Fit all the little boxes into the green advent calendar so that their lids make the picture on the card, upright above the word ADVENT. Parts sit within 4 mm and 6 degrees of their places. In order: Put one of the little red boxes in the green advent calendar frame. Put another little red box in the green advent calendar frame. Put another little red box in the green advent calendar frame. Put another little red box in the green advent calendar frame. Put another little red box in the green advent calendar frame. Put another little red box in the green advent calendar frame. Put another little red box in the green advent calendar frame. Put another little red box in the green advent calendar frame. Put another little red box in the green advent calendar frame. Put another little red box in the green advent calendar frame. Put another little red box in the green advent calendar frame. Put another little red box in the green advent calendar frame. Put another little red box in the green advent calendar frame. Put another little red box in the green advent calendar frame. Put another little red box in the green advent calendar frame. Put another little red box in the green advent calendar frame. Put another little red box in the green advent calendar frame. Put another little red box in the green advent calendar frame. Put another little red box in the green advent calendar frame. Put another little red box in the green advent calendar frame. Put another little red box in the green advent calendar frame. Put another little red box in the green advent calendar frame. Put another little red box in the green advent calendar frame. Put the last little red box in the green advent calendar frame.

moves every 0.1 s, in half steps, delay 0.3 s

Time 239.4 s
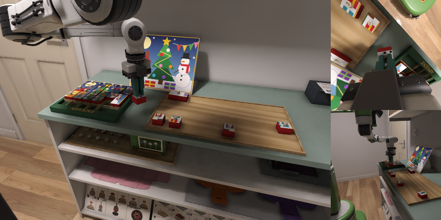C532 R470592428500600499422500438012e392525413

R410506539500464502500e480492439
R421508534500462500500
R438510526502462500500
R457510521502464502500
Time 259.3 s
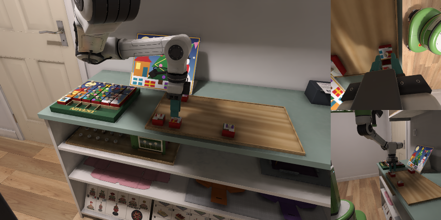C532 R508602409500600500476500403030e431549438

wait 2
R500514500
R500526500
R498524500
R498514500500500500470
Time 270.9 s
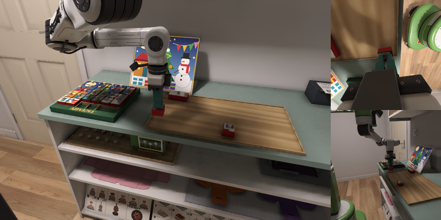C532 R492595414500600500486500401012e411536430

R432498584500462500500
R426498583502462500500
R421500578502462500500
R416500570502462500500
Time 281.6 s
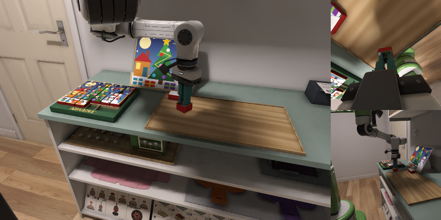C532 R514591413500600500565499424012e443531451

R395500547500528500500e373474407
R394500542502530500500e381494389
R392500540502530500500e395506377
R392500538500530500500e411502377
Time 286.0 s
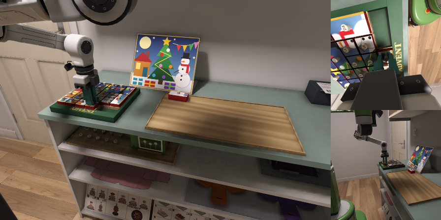C532 R422606436500600500473500404019e378513376

R516466502
R531468508
R554476515500502500500
R574484522
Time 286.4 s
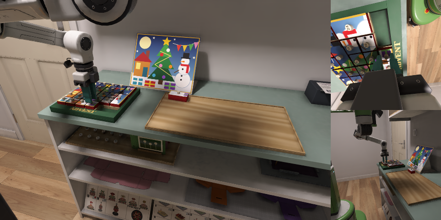C532 R423602436500600500473500404028e377511376

R589492526
R597498527
R603500528500502500500
R603500528
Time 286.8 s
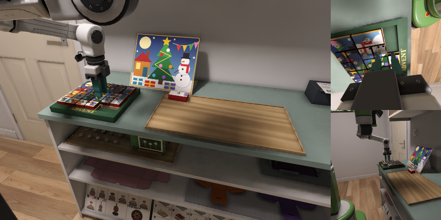C532 R436597440500600500472500404030e379511384

R601498528e549522599
R601500528
R601500528500502500500
R601500528
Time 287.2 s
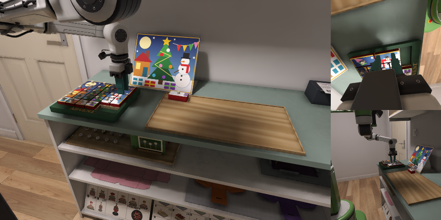C532 R457597446500600500471500404030e386517405

R601500528
R603500528
R603500528500502498500e585514572
R599504527
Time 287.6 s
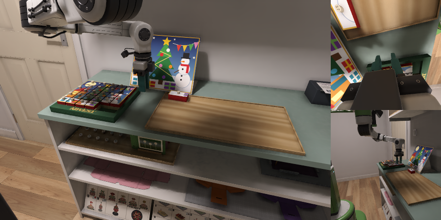C532 R479597452499600499470499405030e400522425

R591508526
R582512523502502500500
R564512519
R549512513
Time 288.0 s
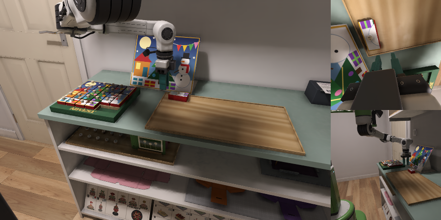C532 R501598458500600499469499405030e418526441

R529510508
R516508504
hold
R502502500
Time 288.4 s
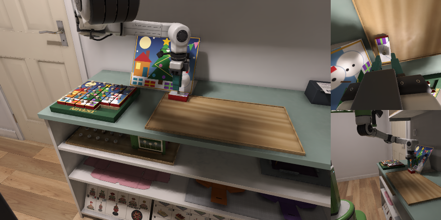C532 R514601461499600500469499405030e432529448

hold
hold
hold
R500512500
R500526500
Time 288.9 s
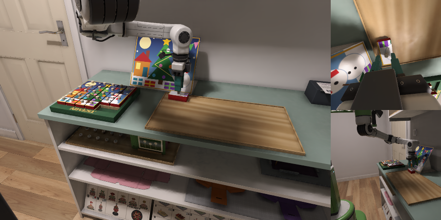C532 R515602462500600500469500405030e434530448

R500526498
R500514498500502500470e502502500
R500506500e500496502
R500504500500500500500
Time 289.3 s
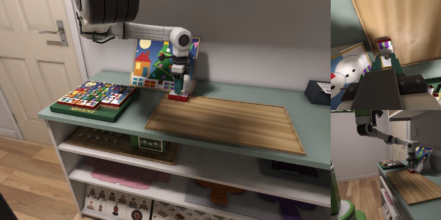C532 R515606462500600500469500405030e435531448

hold
hold
hold
hold
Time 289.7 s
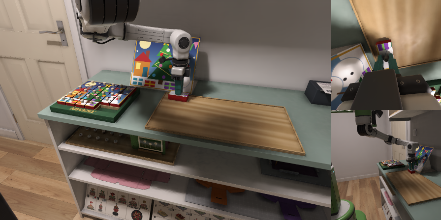C532 R515607461500600500468500405014e435532448

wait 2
R500482500
R500464500500498500500
R500450500500494500500
R498446500500486500500
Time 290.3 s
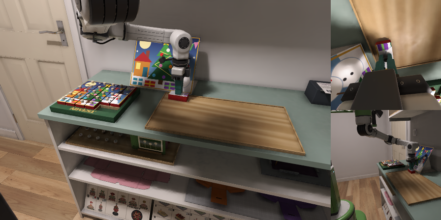C532 R515607461500600500468500405012e435532448

R494450497500476500500
R489460494500466500500
R481474493500462500500e481490493
R473486490500460500500e473494488
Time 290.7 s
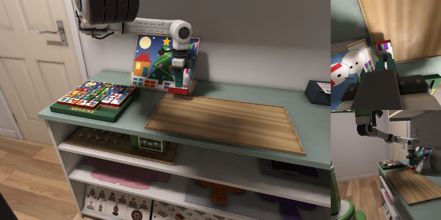C532 R515596461500600500475500403012e434528449

R470494486500460500500
R466498483498462500500
R464498485498462500500
R464500485500462500500
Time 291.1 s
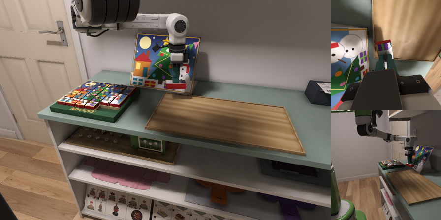C532 R510592460500600500504500400012e429526447

R466500485500462502500
R464500485500462502500
R464498485500462500500
R464500485500462500500e465508471
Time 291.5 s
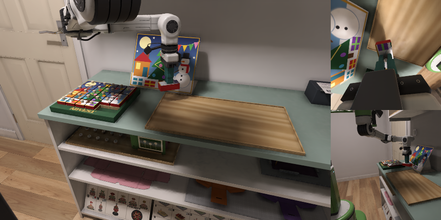C532 R502592457500600500532500405012e422528442

R466500485500460500500e465506471
R464500483500460500500e468506469
R464498485500462500500
R464498485500462502500
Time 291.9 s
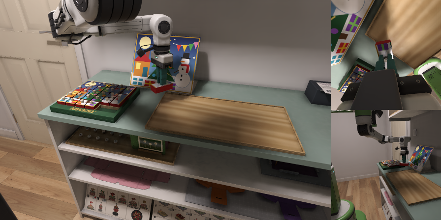C532 R495592454500600500557500418012e415530436

R464500485500462502500
R464500485500462500500
R464500485500462500500
R464498485498462500500
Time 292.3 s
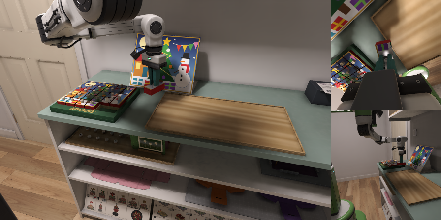C532 R487591450500600500579500438012e408532430

R466498485498460500500
R466498485500460500500
R464500485500462500500e475504460
R464500485500462500500
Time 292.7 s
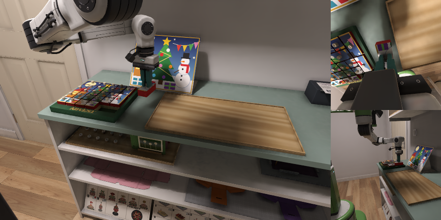C532 R479591447500600499593500463012e402535421

R464500485500462502500
R464500485500462502500
R464498485500462500500
R466498483500462500500
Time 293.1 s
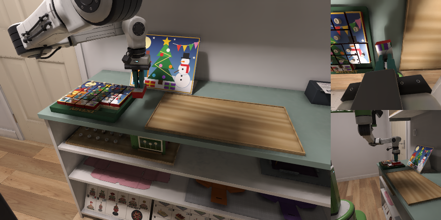C532 R471592444500600500600500492012e396537412

R466500485500460500500
R464500485500460500500
R464498485500462500500
R464498485500462500500
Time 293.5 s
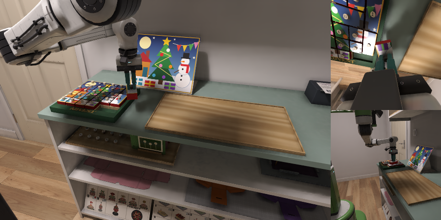C532 R464591441500600500598500520012e392539402

R464500485500462500500e488502454
R464500485500462502500
R464500485500462502500
R466500485500462500500e487490458
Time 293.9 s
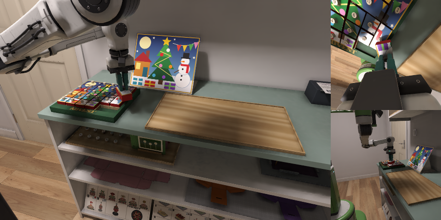C532 R456591438500600500588500548012e389541392

R466500485500460500500e481474461
R464502485500460500500e485482458
R468506486500462500500
R471510488500462500500
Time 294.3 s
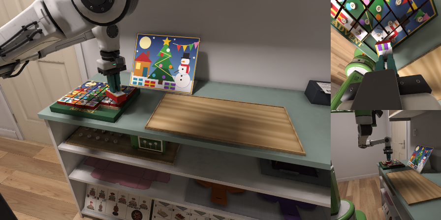C532 R448592435500600500571500571012e386541382

R477510491500462500500
R483510492500462500500
R491508495500470500500
R494506499500478500500
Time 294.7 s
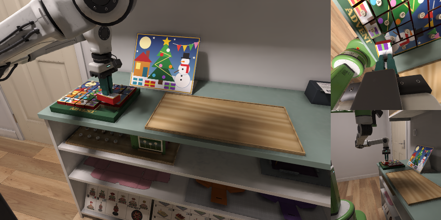C532 R441593432500600500547500588012e385540373

R498502500500488500500
hold
R500500500
hold
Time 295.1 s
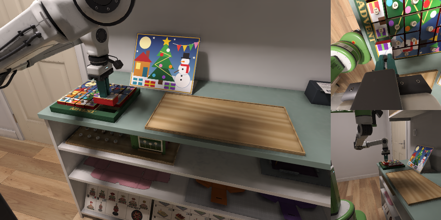C532 R439595431500600500528500596012e386544368

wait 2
R500510498
R502520498
R502526500
R500526500
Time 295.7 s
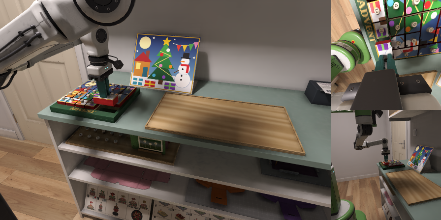C532 R439595431500600500528500596012e386544368

R500524500
R500522498
R500520500e500502498
R500518500
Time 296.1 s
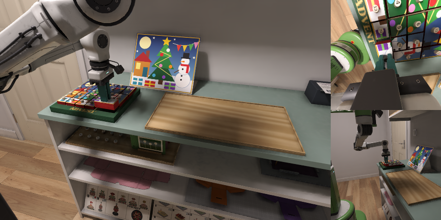C532 R439600431500600500528500596012e387546367

R504516499500500500500
R504510499
R504504499
hold
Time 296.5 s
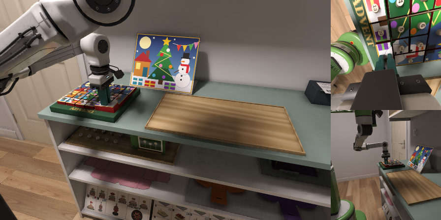C532 R439604431500600500528500596012e388547366

hold
hold
R504500501500500498510
R504500501500500498507
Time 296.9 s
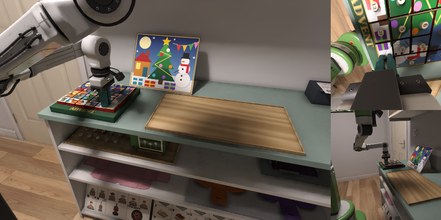C532 R439606431499600500528500596012e388548366

hold
hold
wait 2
R500490498500498500511
R500474500500494500500
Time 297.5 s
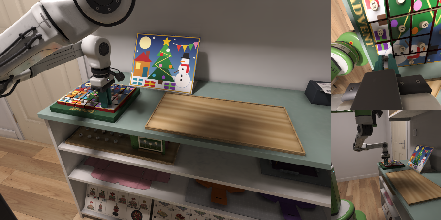C532 R439606431500600500528500596019e388548366

R495456493500488500500
R487442478500482500500
R475436458500478500500e479452459
R462434438498478500500e472426434
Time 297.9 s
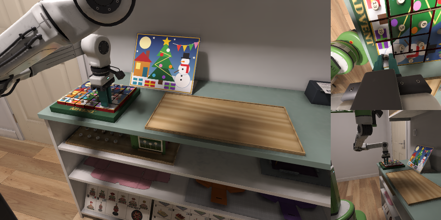C532 R440604431500600500526500597019e388548366

R453434425498478500540e484432407
R452436423500476500540e502448393
R459440430500476500540e505442402
R469450445500478500540e503428430
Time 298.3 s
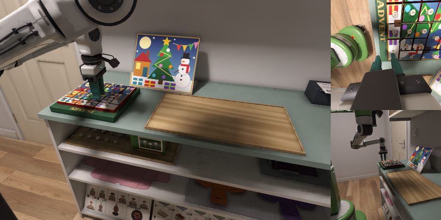C532 R434590423500600500511500599030e384538357

R478466465498480500538e500444452
R487484480498484500500
R493496489500490500500
hold
